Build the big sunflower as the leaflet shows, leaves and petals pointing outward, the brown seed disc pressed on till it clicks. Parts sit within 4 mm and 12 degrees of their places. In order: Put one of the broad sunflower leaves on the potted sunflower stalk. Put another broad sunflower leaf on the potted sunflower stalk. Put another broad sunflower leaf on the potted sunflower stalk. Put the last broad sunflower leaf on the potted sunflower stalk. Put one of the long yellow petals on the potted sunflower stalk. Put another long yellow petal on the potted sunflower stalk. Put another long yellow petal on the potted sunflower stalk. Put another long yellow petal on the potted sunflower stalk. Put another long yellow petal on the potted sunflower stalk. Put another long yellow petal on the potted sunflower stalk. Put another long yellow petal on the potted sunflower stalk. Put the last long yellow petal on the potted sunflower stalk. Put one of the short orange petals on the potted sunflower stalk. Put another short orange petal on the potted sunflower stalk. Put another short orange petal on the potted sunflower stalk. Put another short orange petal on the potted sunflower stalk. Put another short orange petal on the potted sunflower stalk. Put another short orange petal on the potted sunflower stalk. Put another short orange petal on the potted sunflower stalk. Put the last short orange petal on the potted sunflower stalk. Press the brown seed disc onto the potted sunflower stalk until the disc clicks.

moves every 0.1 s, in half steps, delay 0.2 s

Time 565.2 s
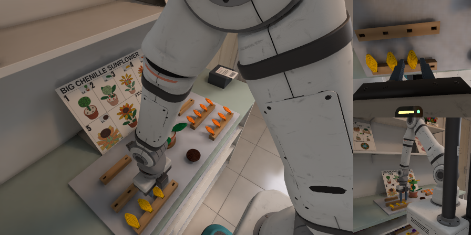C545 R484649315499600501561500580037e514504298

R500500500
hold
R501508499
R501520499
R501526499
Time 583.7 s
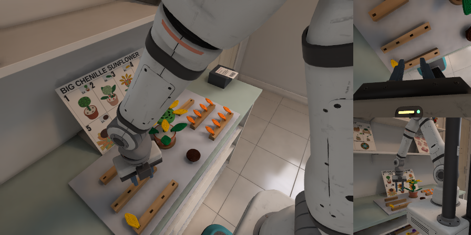C545 R476630312499600503582499558037e526495289

R467566424499472499500
R475562443
R486550465499498501500
R495532485
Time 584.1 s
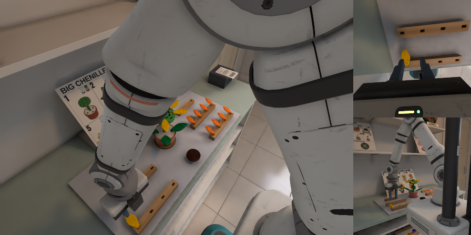C545 R469642296499600501560499580037e513501285

R498518496
hold
hold
hold
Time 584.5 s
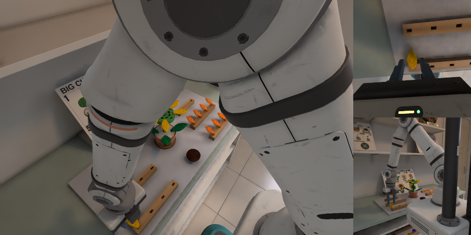C545 R468649293499600501560500580037e506506284

hold
R501502499
R501514499
R500524497
R499526499
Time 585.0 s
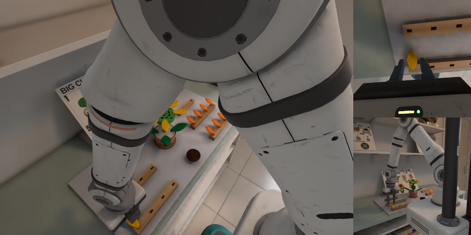C545 R468649293498600501560500580037e506506284

R500522500
hold
R500504500
hold
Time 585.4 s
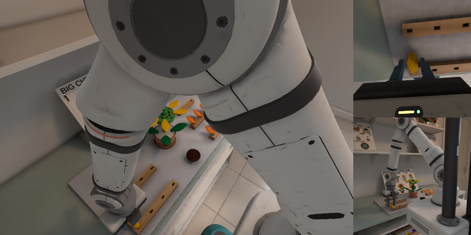C545 R468654293499600501560500580037e502509285

hold
R500500500501500499463
hold
R500500500500500500500
hold
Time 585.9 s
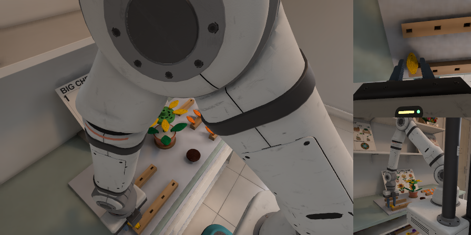C545 R468654293499600501560500580037e502509285

hold
hold
R500494500
R500488500
R500476500
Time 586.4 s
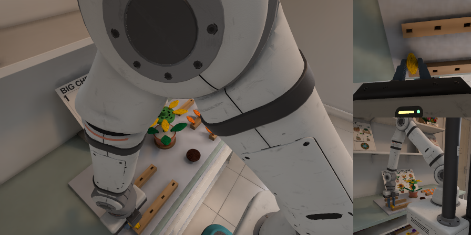C545 R468654293499600501560500580027e501509285

R500466500
R504452510500504500500
R513436527500508500500
R521430545500526500500
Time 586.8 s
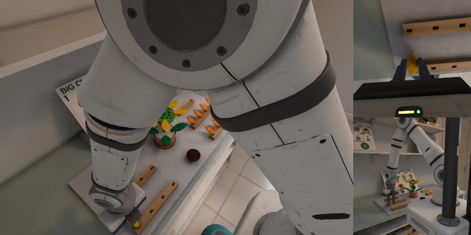C545 R468650293499600501560500580027e505507284

R527436556501552501500
R527448559503572500500
R524458553503580500500
R521464548503582500500
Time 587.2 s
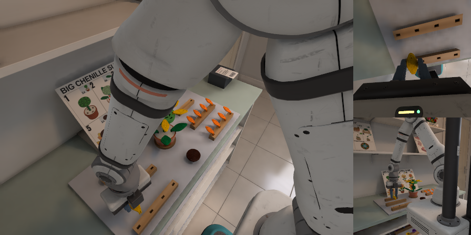C545 R472637301498600501575501566027e517498286

R521468545504584498500
R522470546504584498500
R522472546503584500500
R522472546503584500500
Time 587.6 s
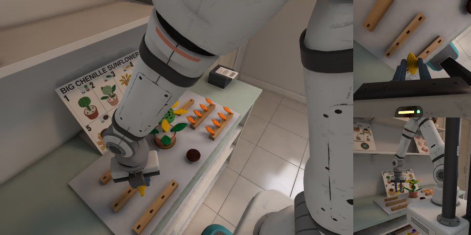C545 R476629311500600504599500514027e526495288

R522472546504584498500
R522472546503584497500
R522474546503584497500
R524476548503584497500
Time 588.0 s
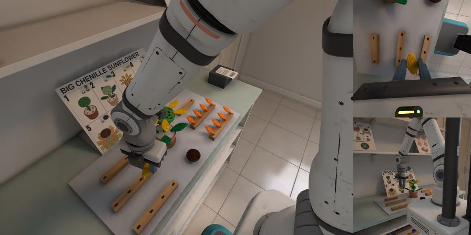C545 R481623321502600505589500455027e531493290

R524476548504582498500
R524476548504584498500
R524476548503584497500
R524478548500584497500
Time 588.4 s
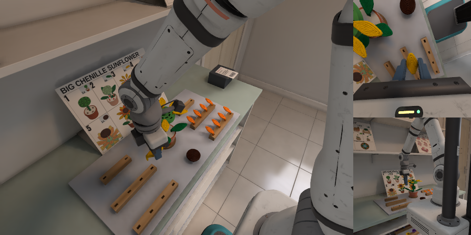C545 R486618331506600503548500412027e535492292

R524480548500584497500
R525480552500582497500
R527478559503582497500
R533482573501570499500
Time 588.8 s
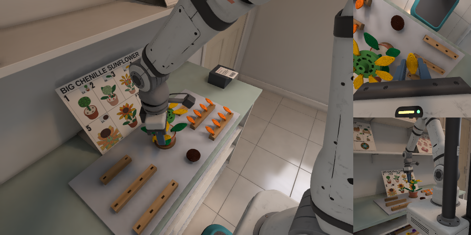C545 R491613340508600499490500401027e537492296

R542486587501548499500
R537500583500526497500
R527516559
R515524531500502500500
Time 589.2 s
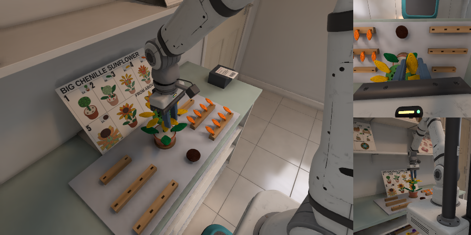C545 R498609355507600495444500417027e540494302

R506516511
R503508503
hold
hold
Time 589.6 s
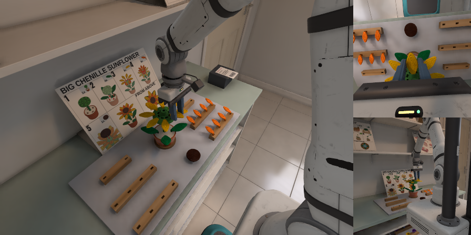C545 R502613364508600494440500420027e539496309

hold
hold
R500504500503500500500
R501508499503502500500
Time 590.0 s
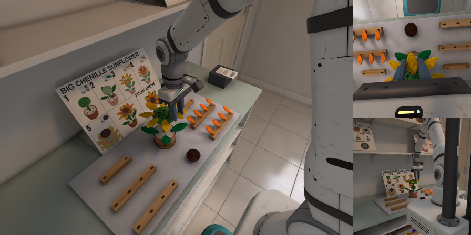C545 R502613364508600494440500420027e539496309

R501510499503502500500
R501510499
R500510500
R499508499
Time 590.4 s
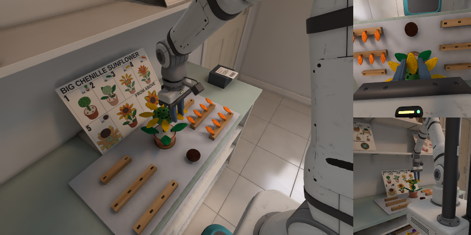C545 R502615364508600496440501420027e539496309

R499506499
R501504501
R501506501
R499508501
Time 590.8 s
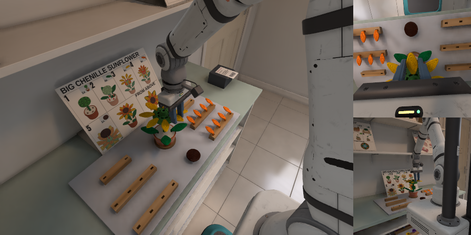C545 R502616363508600496440502420027e538497309

R499510499
R500510500
hold
hold
